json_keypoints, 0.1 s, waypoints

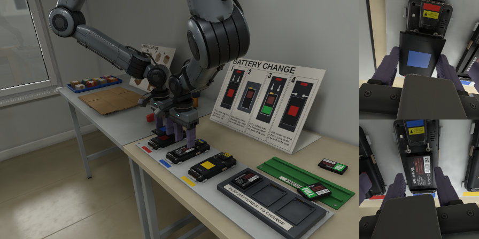R 172 38 56, 0 7 -100, 26 -96 -6, 52. L 149 172 57, 0 0 -100, 17 -98 0, 66. Base. Camera -158 -709 489, 36 85 -40, 90 -42 -8
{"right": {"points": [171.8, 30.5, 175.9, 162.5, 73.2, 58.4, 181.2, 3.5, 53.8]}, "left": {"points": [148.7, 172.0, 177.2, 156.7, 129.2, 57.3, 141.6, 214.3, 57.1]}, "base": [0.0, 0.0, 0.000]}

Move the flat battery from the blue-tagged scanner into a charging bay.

{"right": {"points": [164.2, 36.4, 176.1, 157.6, 75.9, 56.4, 171.9, -1.4, 55.9]}, "left": {"points": [150.9, 172.5, 177.3, 157.2, 134.9, 57.3, 143.3, 209.6, 57.2]}, "base": [0.0, 0.1, 0.000]}
